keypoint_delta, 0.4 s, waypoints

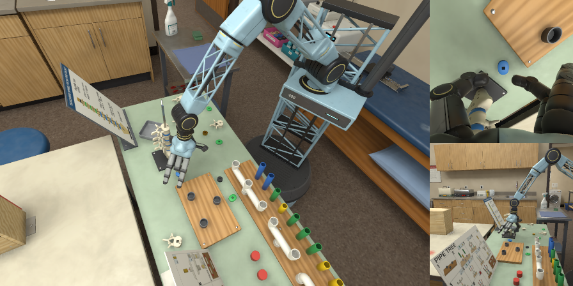R -74 852 551, -3 99 -10, -30 -10 -95, 43, tips 0 -36 158, 30 121 160, 0 30 160, -30 124 157. Base. Camera 934, 6 78 62, 100 -8 0

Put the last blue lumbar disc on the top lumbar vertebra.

R484522490497499490498500508t500504499i500490507m500495498r500490508 B500500500
